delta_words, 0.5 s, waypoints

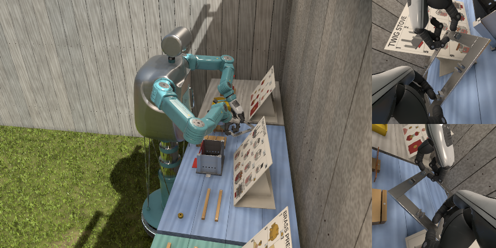R 229 927 1489, 0 100 0, 85 0 53, 7, tips 17 31 108, 18 61 109, 6 45 63. L 291 926 1632, 22 96 14, -52 -1 85, 7, tips 18 -31 107, 19 -61 109, 6 -45 65. Base. Camera 1073, -2 50 87, 100 3 0

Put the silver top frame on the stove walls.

R left 10 up 26 near 47 ccw 16 close 7t504523485i505477484m500500500 L left 56 up 26 near 33 ccw 17 close 7t503477485i505523483m500500500 B500500500
